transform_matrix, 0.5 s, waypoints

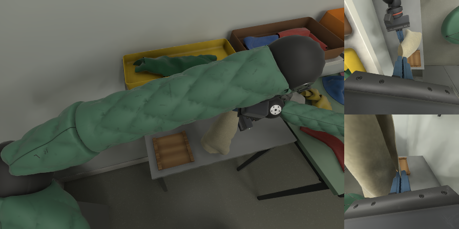R 696 -31 146, 6 94 -35, 97 3 24, 2. L 633 -14 367, 28 -4 -96, -88 40 -27, 2. Base. Camera 417 211 748, 52 -9 -85, -21 -98 -3
right matrix: -0.230 0.971 0.059 0.696 0.352 0.026 0.936 -0.031 0.907 0.236 -0.348 0.146; gripper: 0.002
left matrix: -0.390 -0.877 0.281 0.633 -0.917 0.396 -0.040 -0.014 -0.076 -0.274 -0.959 0.367; gripper: 0.002
base: 0.000 0.000 0.000

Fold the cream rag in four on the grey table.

right matrix: -0.147 0.987 0.066 0.683 0.429 0.003 0.903 -0.052 0.891 0.161 -0.424 0.158; gripper: 0.000
left matrix: -0.602 -0.746 0.285 0.632 -0.789 0.611 -0.067 -0.010 -0.124 -0.265 -0.956 0.367; gripper: 0.000
